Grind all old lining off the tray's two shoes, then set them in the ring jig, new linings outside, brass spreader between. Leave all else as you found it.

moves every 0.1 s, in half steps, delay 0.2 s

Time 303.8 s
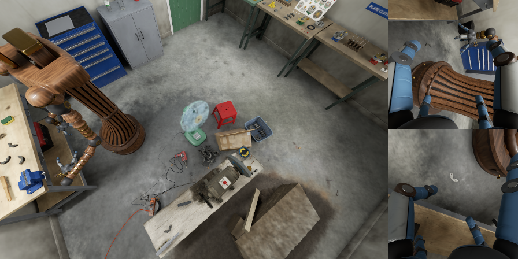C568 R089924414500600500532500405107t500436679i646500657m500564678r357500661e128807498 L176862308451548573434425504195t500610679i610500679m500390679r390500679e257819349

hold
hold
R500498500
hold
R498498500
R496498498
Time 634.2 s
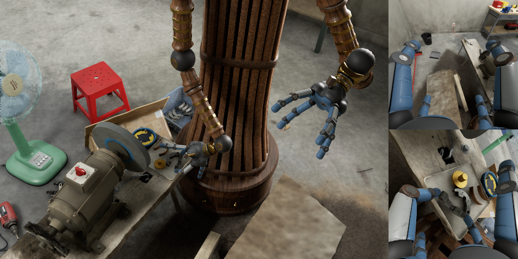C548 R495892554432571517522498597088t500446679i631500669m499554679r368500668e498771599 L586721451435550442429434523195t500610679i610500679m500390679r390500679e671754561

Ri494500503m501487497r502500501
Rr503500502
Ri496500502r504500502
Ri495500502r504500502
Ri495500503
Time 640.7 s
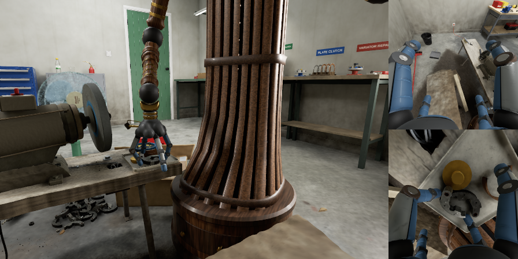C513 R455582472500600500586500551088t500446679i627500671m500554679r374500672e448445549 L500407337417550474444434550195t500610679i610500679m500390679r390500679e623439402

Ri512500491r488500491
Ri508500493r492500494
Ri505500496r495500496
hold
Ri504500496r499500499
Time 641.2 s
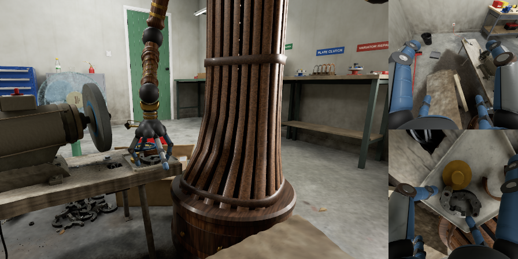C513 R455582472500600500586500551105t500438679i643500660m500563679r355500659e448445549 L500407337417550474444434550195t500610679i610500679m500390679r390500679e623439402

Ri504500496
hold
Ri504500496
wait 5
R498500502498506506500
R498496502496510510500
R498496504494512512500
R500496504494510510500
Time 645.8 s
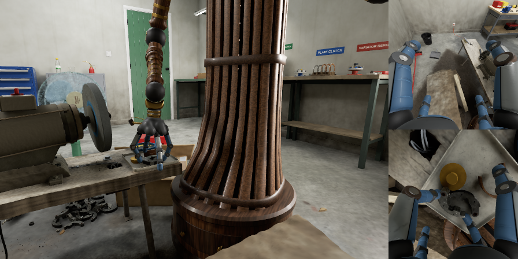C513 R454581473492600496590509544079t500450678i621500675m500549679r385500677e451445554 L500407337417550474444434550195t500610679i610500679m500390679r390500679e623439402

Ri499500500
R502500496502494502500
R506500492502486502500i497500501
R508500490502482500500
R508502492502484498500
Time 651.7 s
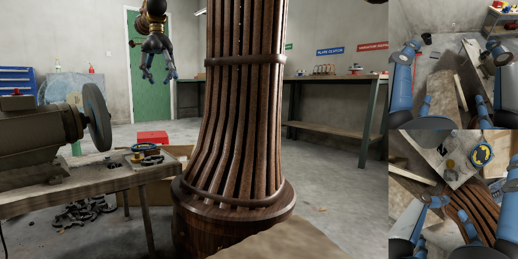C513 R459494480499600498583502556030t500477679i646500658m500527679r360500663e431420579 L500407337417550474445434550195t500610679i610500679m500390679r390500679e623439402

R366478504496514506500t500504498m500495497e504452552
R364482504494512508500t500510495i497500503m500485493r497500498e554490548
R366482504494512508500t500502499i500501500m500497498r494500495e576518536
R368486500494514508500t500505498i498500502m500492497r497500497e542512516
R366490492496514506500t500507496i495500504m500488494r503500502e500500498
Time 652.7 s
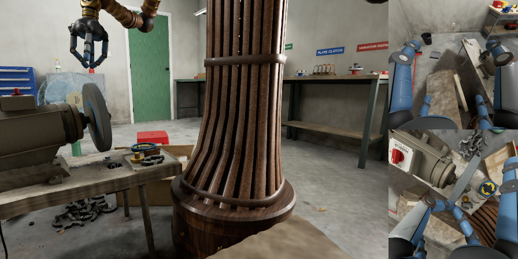C513 R387485477491599493594511533012t500483677i643500660m500515676r357500660e428418578 L500407337417550474444434550195t500610679i610500679m500390679r390500679e623439402

R394516428504514496500e442518408
R402520424504514496500e446514404
R408524424504514496500e440498406
R406522426504514496500e434482406
R408522424506514496500e436472402
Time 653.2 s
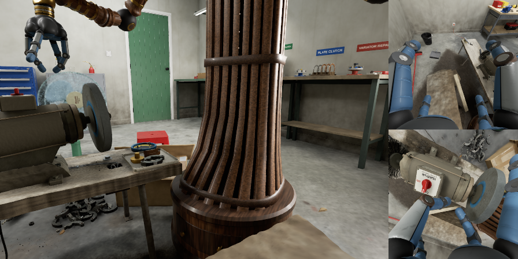C513 R358489459497600497598503520021t500479679i646500658m500521679r356500659e409420551 L500407337417550474444434550195t500610679i610500679m500390679r390500679e623439402

R420518432504512498500e446470410
R456512460502506500500e474484452
R488506488500502502500
hold
R502502498
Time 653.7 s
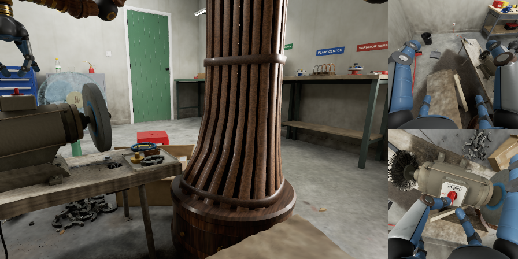C513 R342492447502600500599498512021t500479679i646500657m500521679r356500659e397414533 L500407337417550474444434550195t500610679i610500679m500390679r390500679e623439403

R500508496
R500526496500500502500
R502540496500500504500
R502544496
R500544498
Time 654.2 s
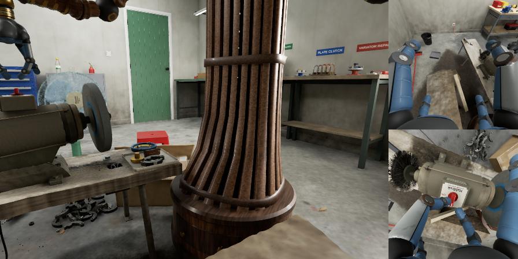C513 R343496446500600500599500512021t500479679i646500657m500521679r356500659e398416532 L500407337417550474444434550195t500610679i610500679m500390679r390500679e623439403

R502544498
R502538498
R502522498
hold
R500502498
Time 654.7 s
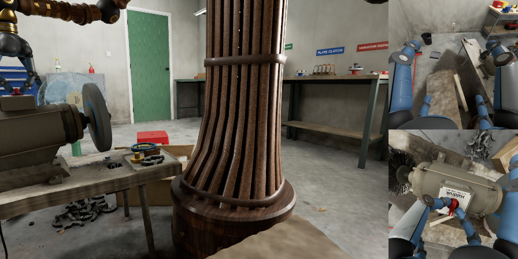C513 R343506446499600500599501512021t500479679i646500657m500520679r356500659e400418531 L500407337417550474444434550195t500610679i610500679m500390679r390500679e623439403

hold
R500502498500510500500
R498502498500538498500e514516494
R498502498500564498500
R502502496500574498500
R500500498502576500500
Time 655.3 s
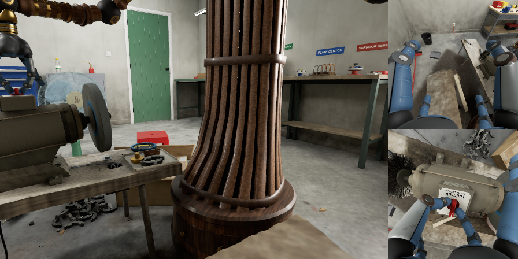C513 R342506447500600500600500493021t500479679i646500657m500521679r356500659e402421529 L500407337417550474444434550195t500610679i610500679m500390679r390500679e623439403

R502502498502576500500m497499500e524526490
R502502498502576500500
R502504496500574502500t500504498
R500504494500574502500m493497499e510510498
R498502494500576500500t500504498
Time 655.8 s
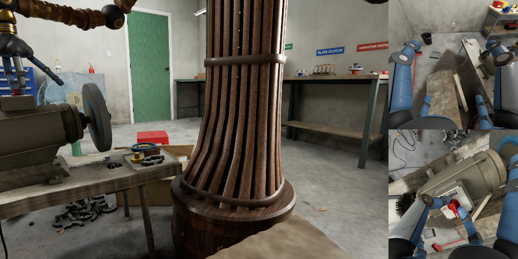C513 R343506447501600500570500429026t500477680i646500657m508522680r356500659e408427526 L500407337417550474444434550195t500610679i610500679m500390679r390500679e623439402

R496502494500576500500t500505498m489498499e496496502
R494502494500576502500m488498499
R494500494500572502500t500506497m487498499e494494506
R496492494500564502500m486497499e490490508
R492480496500550502500t500507497m486497499
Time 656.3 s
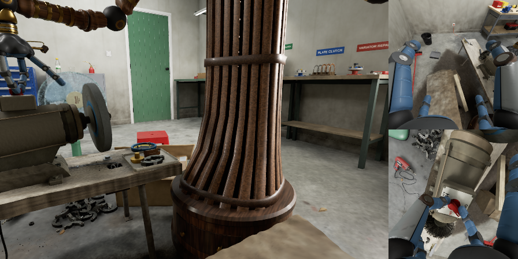C513 R343506447501600500507500400025t500477680i646500657m508522679r356500659e408428526 L500407337417550474444434550195t500610679i610500679m500390679r390500679e623439402

R490458496500526502500t500508496m485496498e486484514
R492446496500508500500t500509495m484495497e472470524
R498468500500500500500t500500499m489495497e478476522
Rt500496502m503500500
R502502498m509502502
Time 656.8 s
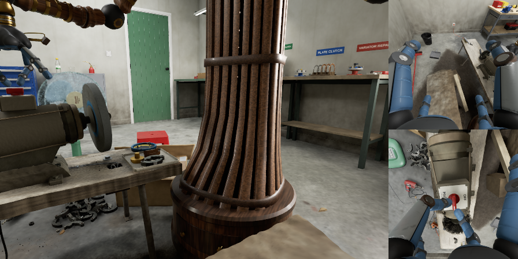C513 R342497446500600500477500403015t500484676i646500657m491519678r356500659e404423529 L500407337417550474444434550195t500610679i610500679m500390679r390500679e623439403

Rm510502502
hold
Rm502501500
R502500496
hold
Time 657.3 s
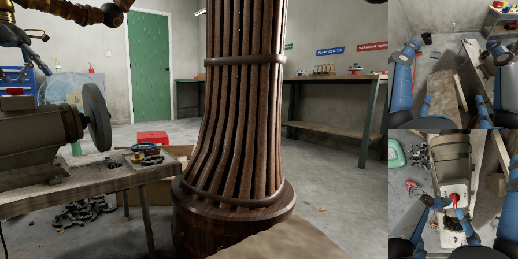C513 R342497447500600500477500403021t500480678i646500657m500520679r356500659e404423529 L500407337417550474444434550195t500610679i610500679m500390679r390500679e623439403

hold
hold
hold
hold
hold
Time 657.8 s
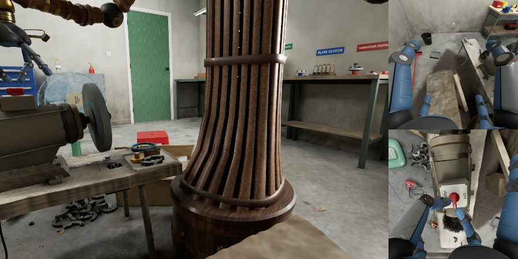C513 R342497446500600500477500403021t500480679i646500657m500521679r356500659e404423529 L500407337417550474444434550195t500610679i610500679m500390679r390500679e623439403

hold
hold
hold
hold
hold
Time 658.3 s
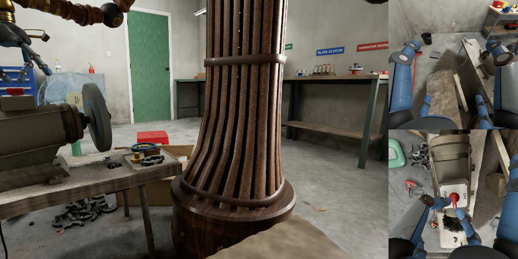C513 R342497446500600500477500403021t500480679i646500657m500521679r356500659e404423529 L500407337417550474444434550195t500610679i610500679m500390679r390500679e623439403

hold
hold
hold
hold
R534492524498502502500t500496500m500504500
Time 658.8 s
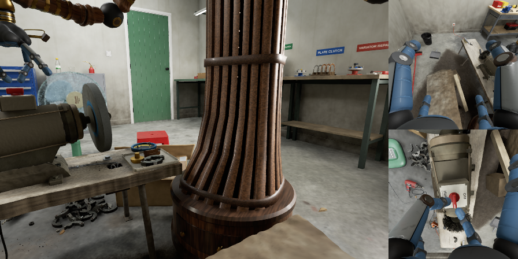C513 R342497446500600500477500403021t500480679i646500657m500521679r356500659e404423529 L500407337417550474444434550195t500610679i610500679m500390679r390500679e623439403

R570482550496502504500t500490500m500509500
R584478562496502506500t500485500m500514500
R582478558496502506500t500483500m500518500e586544574
R578480554496502504500t500483500m500519500e576530574
R576482554498502504500t500482500m500519500e548494594
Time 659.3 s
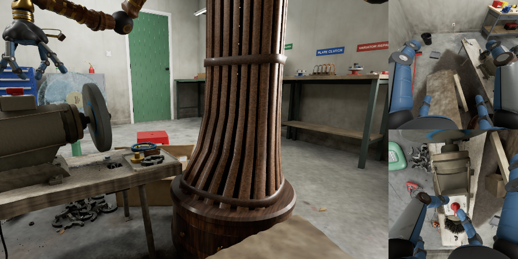C513 R356493457496600497476496403042t500468678i646500657m500530679r356500659e420432545 L500407337417550474445434551195t500610679i610500679m500390679r390500679e623439403

R578480560498502504500t500482500m500519500e526462614
R586482564498502502500t500483500m500518500e540464612
R594486564498502502500m500513500e568480598
R598488562498500502500e584486588
R604496562498502500500e590482588
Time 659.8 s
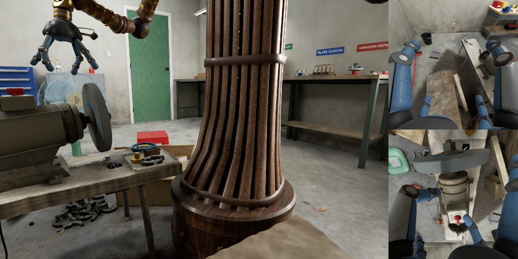C513 R378487473489599493474490404097t500441679i646500657m500558679r356500659e434428571 L500407337417550474444434550195t500610679i610500679m500390679r390500679e623439403

R612506562498502498500e592474588
R616514558500502498500e590466584
R618522554502502496500e586460576
R620532548504502494500e582458568
R620542544504500494500e574456560
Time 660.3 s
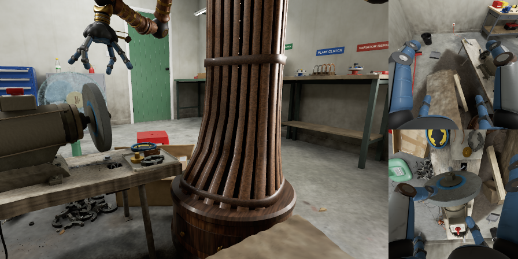C513 R410488491487599491473487405105t500438679i646500657m500562679r356500659e458422592 L500407337417550474444434550195t500610679i610500679m500390679r390500679e623439402

R616554534504490494500e552454550
R608566522506474494500
R590584504510450496500
R572596488510430498500
R548598472510420498500
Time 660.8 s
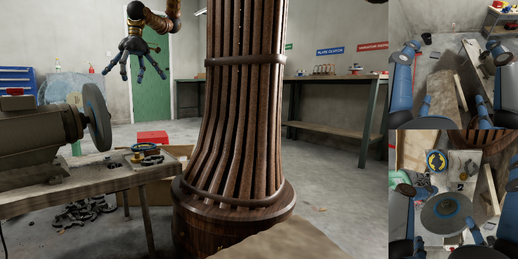C513 R437501499491599493485492401105t500438679i646500657m500562679r356500659e466414601 L501407337417550474444434550195t500610679i610500679m500390679r390500679e623439402

R528592466510416498500
R518588462508418498500e420520448
R516584460506420498500e434522444
R516582460504420500500e446526444
R514582460504420500500e452526440
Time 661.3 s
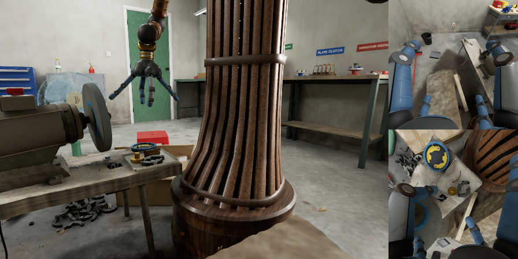C513 R447527491495600497557500418105t500438679i646500657m500562679r356500659e442420586 L500407337417550474444434550195t500610679i610500679m500390679r390500679e623439402

R512584462506420500500e440520430
R512582462504420498500
R512582460504422498500
R512580462504424498500
R512578462502424498500e470522420
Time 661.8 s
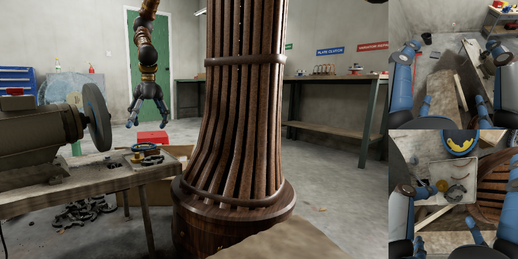C513 R451550481498600499598502482105t500438679i646500657m500562679r356500659e426427563 L500407337417550474444434550195t500610679i610500679m500390679r390500679e623439402

R512578464502424498500e510532444
R512566470500436498500e530534468
R506536482500466500500e520518490
R502510494500490500500e506502504
hold
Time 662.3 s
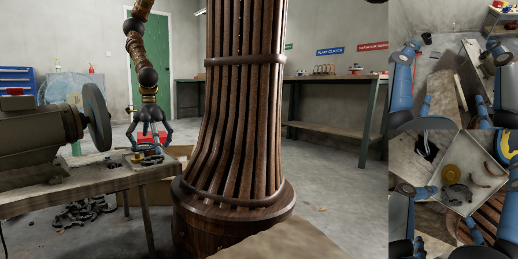C513 R454569472500600500589500545105t500438679i646500657m500562679r356500659e426435547 L500407337417550474444434550195t500610679i610500679m500390679r390500679e623439402

hold
hold
hold
hold
hold
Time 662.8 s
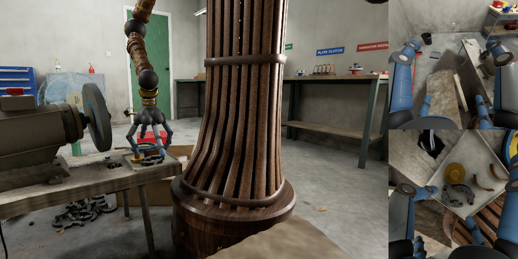C513 R454569472500600500589500547105t500438679i646500657m500562679r356500659e426435547 L500407337417550474444434550195t500610679i610500679m500390679r390500679e623439402

hold
hold
hold
hold
hold
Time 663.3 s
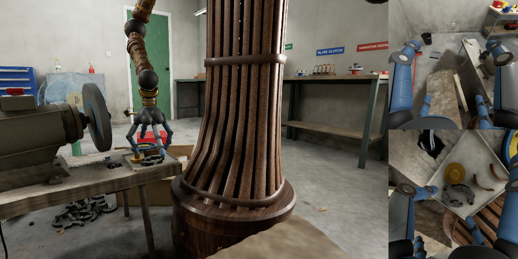C513 R454569472500600500589500546105t500438679i646500657m500562679r356500659e426435547 L500407337417550474444434550195t500610679i610500679m500390679r390500679e623439402

hold
hold
hold
hold
hold
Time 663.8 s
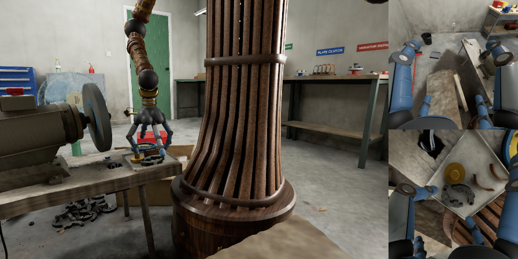C513 R454569472500600500589500546105t500438679i646500657m500562679r356500659e426435548 L500407337417550474444434550195t500610679i610500679m500390679r390500679e623439402

hold
hold
hold
R500528500
R500552500
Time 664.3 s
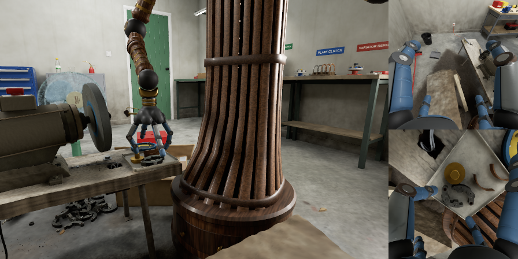C513 R454569472500600500589500546105t500438679i646500657m500562679r356500659e426435548 L500407337417550474444434550195t500610679i610500679m500390679r390500679e623439402

R500552500498500502500
R500540500498502502500
R500534500
R500528498
R502516498
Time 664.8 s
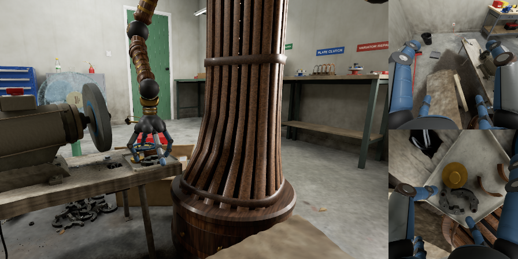C513 R454580472500600499589501546105t500438679i646500657m500562679r356500659e431440543 L500407337417550474444434550195t500610679i610500679m500390679r390500679e623439402

hold
hold
hold
hold
Rm501501501
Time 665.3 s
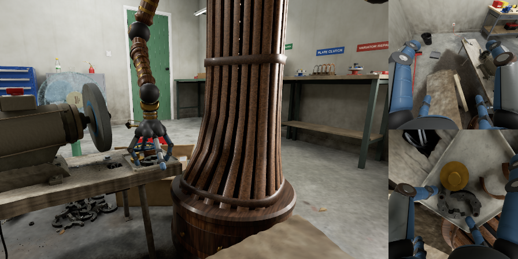C513 R454582472500600499589501546105t500438679i646500657m500562678r356500659e432440543 L500407337417550474444434550195t500610679i610500679m500390679r390500679e623439402

hold
hold
hold
hold
hold
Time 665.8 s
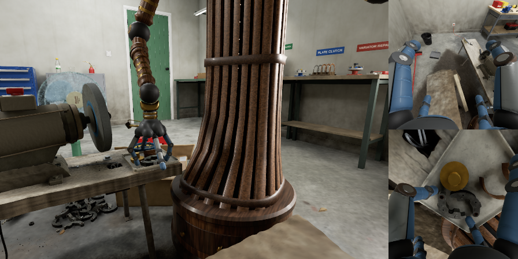C513 R454582472500600499589501546105t500438679i646500657m500562679r356500659e432440543 L500407337417550474444434550195t500610679i610500679m500390679r390500679e623439402

hold
Rm501502500
hold
hold
hold
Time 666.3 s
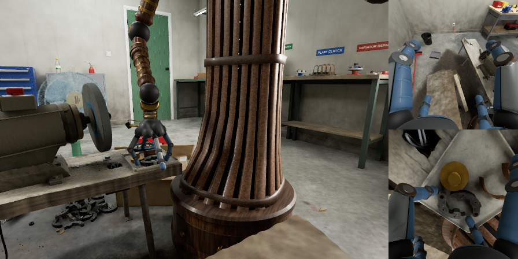C513 R454582472500600499589501546105t500438679i646500657m500563679r356500659e432440543 L500407337417550474444434550195t500610679i610500679m500390679r390500679e623439402

hold
hold
hold
hold
hold
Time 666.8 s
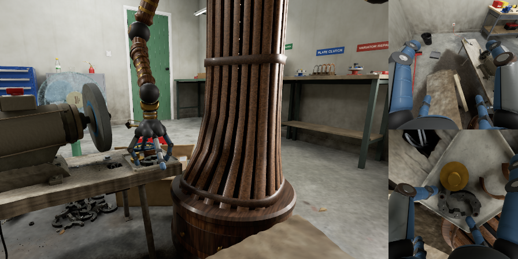C513 R454582472500600499589501546105t500438679i646500657m500563679r356500659e432440543 L500407337417550474444434550195t500610679i610500679m500390679r390500679e623439402

hold
hold
hold
hold
hold
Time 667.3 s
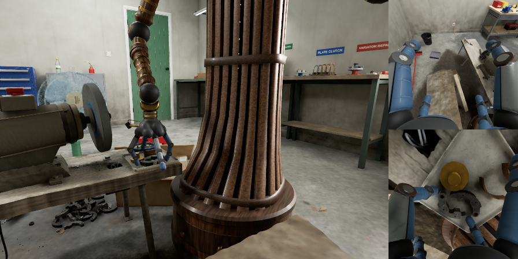C513 R454582472500600499589501546105t500438679i646500657m500563679r356500659e432440543 L500407337417550474444434550195t500610679i610500679m500390679r390500679e623439402

hold
hold
hold
Rm500501500
hold
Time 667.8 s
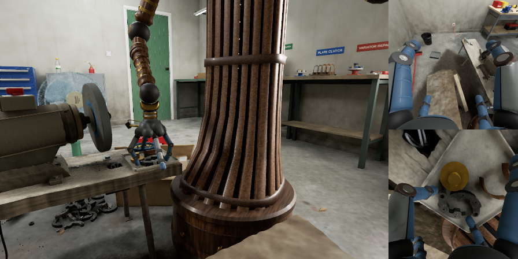C513 R454582472500600499589501546105t500438679i646500657m500563679r356500659e432440543 L500407337417550474444434550195t500610679i610500679m500390679r390500679e623439402

hold
hold
R500502498t500504500m500496500
R498502498m500495500
Rt500505500
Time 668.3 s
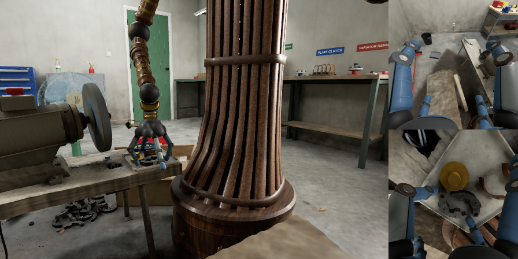C513 R454582472500600499589501546105t500438679i646500657m500563679r356500659e432440543 L500407337417550474444434550195t500610679i610500679m500390679r390500679e623439402

Rt500505500m500495500
Rm500495500
Rt500505500m500495500
Rt500505500m500495500
R500498498t500505499i499500501m500493499r499500499
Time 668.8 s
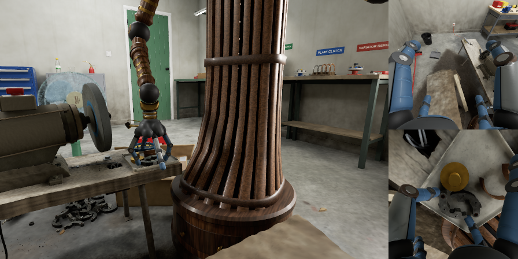C513 R454582472499600499589501546092t500444679i646500657m500557679r356500659e432440543 L500407337417550474444434550195t500610679i610500679m500390679r390500679e623439402

R500480498t500515495i495500505m500476493r502500502
R502458500t500524491i492500506m500462485r506500505
R508434504t500528490i492500506m500461483r509500507
R512414510500506500500t500521492i492500506m500473488r509500507
R506402520500524498500t500486508i500500501m500519512r502500501
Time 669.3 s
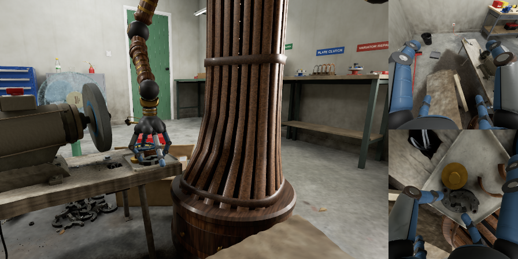C513 R454576473499600499589501546045t500464673i640500663m500529670r360500663e429437547 L500407337417550474444434550195t500610679i610500679m500390679r390500679e623439402

R500434516502524498500t500484510i509500493m500522515r487500489
R500478506t500490508m500517513
Rt500498504
R500502498500500500500t500451503
Rt500441499m500496500
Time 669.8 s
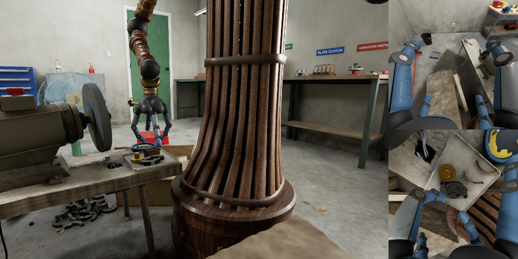C513 R455559476500600499594500534053t500462679i644500659m500535678r360500663e427432556 L500407337417550474444434550195t500610679i610500679m500390679r390500679e623439402

Rt500456496m500495500
Rt500491496
Rt500510499m500495500
Rt500512500m500495500
Rt500510500m500495500
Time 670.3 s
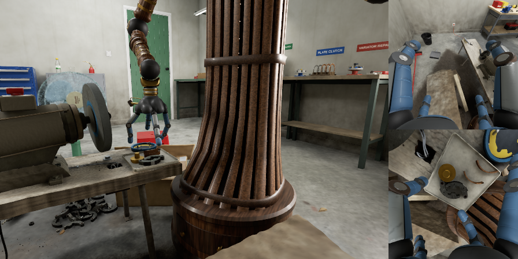C513 R455559476500600499594501534097t500412679i646500658m500529679r358500661e427432557 L500407337417550474444434550195t500610679i610500679m500390679r390500679e623439402

Rt500507500m500495500
Rt500505500m500495500
Rt500505500m500495500
Rt500505500m500495500
Rt500505500m500495500
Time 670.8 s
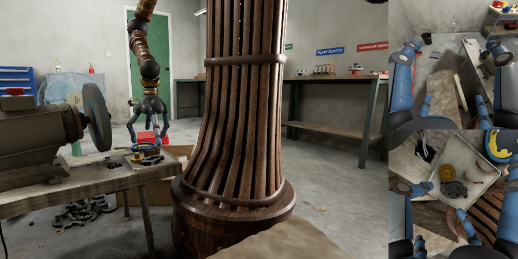C513 R455559476500600499594501534077t500426679i646500658m500522679r358500661e427432557 L500407337417550474444434550195t500610679i610500679m500390679r390500679e623439402

Rt500505500m500495500
Rt500505500m500494500
Rt500505500m500494500
Rt500505500m500494500
Rt500505500m500494500
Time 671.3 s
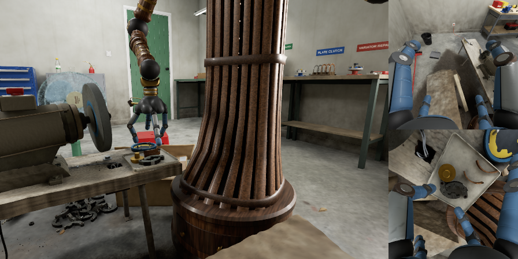C513 R455559476500600499594501534060t500434679i646500658m500514680r358500661e427432557 L500407337417550474444434550195t500610679i610500679m500390679r390500679e623439402

Rt500505500m500494499
Rt500505500m500494499
Rt500505500m500496499
Rt500506500
Rt500505500
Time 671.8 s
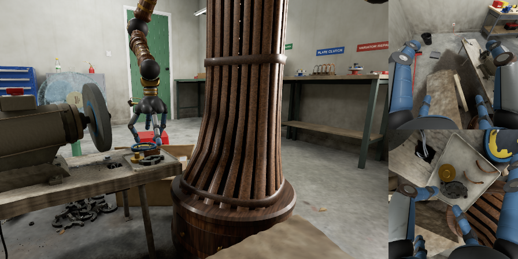C513 R455559476500600499594501534046t500441679i646500658m500507679r358500661e427432557 L500407337417550474444434550195t500610679i610500679m500390679r390500679e623439402

Rt500506500
Rt500506500
Rt500506500
Rt500506500
Rt500506500
